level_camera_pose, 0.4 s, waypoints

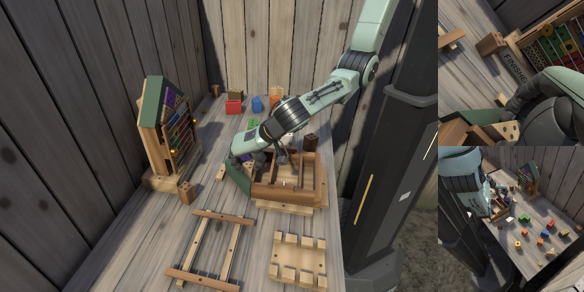R 42 543 614, 9 95 29, -96 0 28, 25, tips 21 33 148, 31 77 150, 8 78 149, -13 52 68. Base. Camera 637, -6 59 80, 99 10 0
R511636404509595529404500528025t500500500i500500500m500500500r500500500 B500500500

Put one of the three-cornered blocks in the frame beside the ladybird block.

R510636404509595529404500528029t500497500i500502500m500502500r500499500
